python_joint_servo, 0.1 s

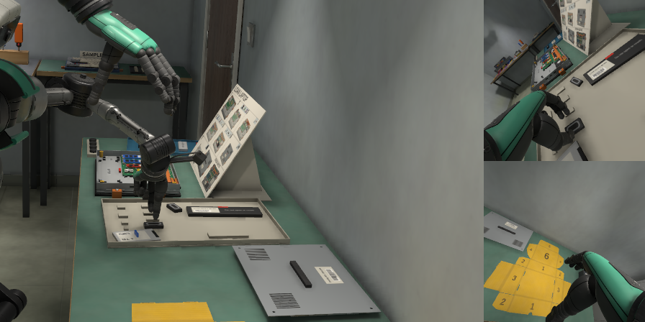R joints 8 136 41 107 121 -74 43, 438 -196 443, 0 0 -100, 100 0 0, 96, tips 15 -12 123, 21 106 124, 4 106 125, -13 107 122, -28 104 102. L joints 86 75 -91 121 61 -115 149, 385 397 49, -1 4 -100, 27 -96 -5, 29, tips 15 -25 125, 24 -69 125, 6 -69 125, -10 -40 67, -21 -39 60. Torso joints 210. Base. Camera 650 -1222 658, -4 96 -27, 99 6 8
right.servo_j([0.134, 2.375, 0.716, 1.867, 2.119, -1.290, 0.749])
right.gripper.move(0.096)
right.move_thumb(0.015, -0.012, 0.123)
right.move_index(0.021, 0.106, 0.124)
right.move_middle(0.004, 0.106, 0.125)
right.move_ring(-0.013, 0.107, 0.122)
right.move_little(-0.028, 0.104, 0.102)
left.servo_j([1.504, 1.317, -1.582, 2.108, 1.060, -2.006, 2.604])
left.gripper.move(0.029)
left.move_thumb(0.015, -0.025, 0.125)
left.move_index(0.024, -0.069, 0.125)
left.move_middle(0.006, -0.069, 0.125)
left.move_ring(-0.010, -0.040, 0.067)
left.move_little(-0.021, -0.039, 0.060)
torso.move(0.210)
base.move(0.000, 0.000, 0.000)

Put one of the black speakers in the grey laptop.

right.servo_j([0.134, 2.376, 0.717, 1.865, 2.120, -1.292, 0.748])
left.servo_j([1.531, 1.301, -1.622, 2.092, 1.089, -1.997, 2.644])
left.move_index(0.024, -0.070, 0.125)
